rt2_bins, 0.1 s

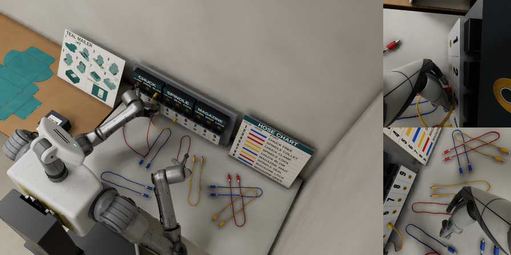R 511 -227 131, 48 69 -54, 19 -68 -71, 12, tips 16 31 122, 18 71 124, 7 47 80, -11 44 71. L 750 61 72, 61 -67 -43, 11 -47 88, 12, tips 16 -30 122, 18 -71 123, 7 -47 79, -11 -43 71. Base. Camera -209 -598 1715, 50 22 -84, 52 -85 8

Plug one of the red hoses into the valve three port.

0 128 128 128 128 128 128 226 128 128 128 128 128 128 128 128 128 128 128 128 123 133 131 128 128 128 221 128 128 128 128 128 128 128 128 128 128 128 128 128 128 128
